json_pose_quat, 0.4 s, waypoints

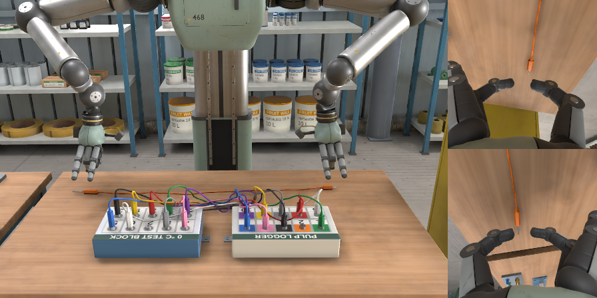R 309 -383 88, 10 -7 -99, 99 -1 10, 24, tips 0 -22 129, 23 103 129, 0 20 130, -23 103 129. L 290 338 85, 9 8 -99, -99 -5 -10, 25, tips 0 22 129, 23 -100 131, 0 -21 131, -23 -100 131. Base. Camera 1563 67 671, -92 -3 -38, -3 100 -2
{"right": {"position": [0.309, -0.383, 0.088], "rotation": [0.062, 0.711, 0.700, 0.011], "gripper": 0.024, "thumb": [0.000, -0.022, 0.129], "index": [0.023, 0.103, 0.129], "middle": [0.000, 0.020, 0.130], "ring": [-0.023, 0.103, 0.129]}, "left": {"position": [0.290, 0.338, 0.085], "rotation": [0.061, -0.723, 0.688, -0.006], "gripper": 0.025, "thumb": [0.000, 0.022, 0.129], "index": [0.023, -0.100, 0.131], "middle": [0.000, -0.021, 0.131], "ring": [-0.023, -0.100, 0.131]}, "base": [0.000, 0.000, 0.000]}

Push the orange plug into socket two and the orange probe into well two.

{"right": {"position": [0.302, -0.389, 0.041], "rotation": [0.074, 0.708, 0.702, -0.007], "middle": [0.000, 0.021, 0.130]}, "left": {"position": [0.279, 0.337, 0.040], "rotation": [0.078, -0.722, 0.688, 0.015], "thumb": [0.000, 0.023, 0.129], "index": [0.023, -0.103, 0.128], "ring": [-0.023, -0.103, 0.128]}}
